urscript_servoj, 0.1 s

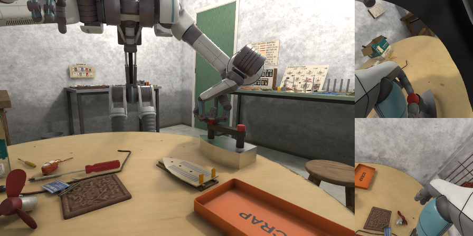R joints 81 58 -51 131 -127 93 -120, 614 -212 422, 0 0 -100, 100 0 0, 119, tips 21 -14 152, 30 130 154, 6 130 155. L joints 40 44 -26 102 85 -92 -77, 548 255 112, -1 1 -100, 30 95 1, 10, tips 25 -35 132, 26 -78 134, 9 -54 89. Torso joints 503. Base. Camera 1236 -54 291, -95 25 -21, 25 97 0
servoj([1.4092, 1.0130, -0.8954, 2.2852, -2.2112, 1.6230, -2.0894]) # right
rq_move(0) # right
set_thumb([0.021, -0.014, 0.152]) # right
set_index([0.030, 0.130, 0.154]) # right
set_middle([0.006, 0.130, 0.155]) # right
servoj([0.6942, 0.7718, -0.4557, 1.7747, 1.4769, -1.6073, -1.3397]) # left
rq_move(233) # left
set_thumb([0.025, -0.035, 0.132]) # left
set_index([0.026, -0.078, 0.134]) # left
set_middle([0.009, -0.054, 0.089]) # left
set_torso([0.503])
set_base([0.000, 0.000, 0.0000])

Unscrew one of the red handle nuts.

servoj([1.4065, 1.0136, -0.8967, 2.2844, -2.2123, 1.6209, -2.0899]) # right
servoj([0.5254, 0.7930, -0.3160, 1.8984, 1.3424, -1.3688, -0.9453]) # left
rq_move(255) # left
set_thumb([0.024, -0.041, 0.132]) # left
set_index([0.027, -0.072, 0.133]) # left
set_middle([0.009, -0.054, 0.086]) # left
set_base([0.000, 0.000, 0.0002])
